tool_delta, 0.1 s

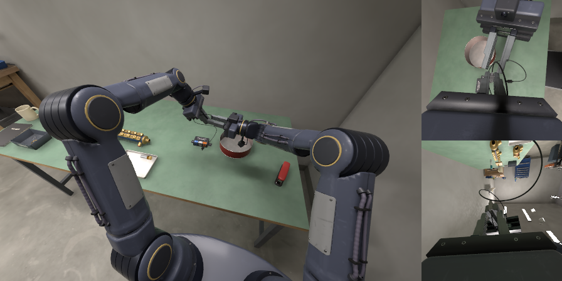R 6 425 530, -91 2 41, -41 2 -91, 22. L -19 434 539, 50 85 14, -19 26 -95, 9. Camera 1544, 0 72 69, 100 0 0

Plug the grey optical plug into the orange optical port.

R500500495500500500512 L500500500500500500491
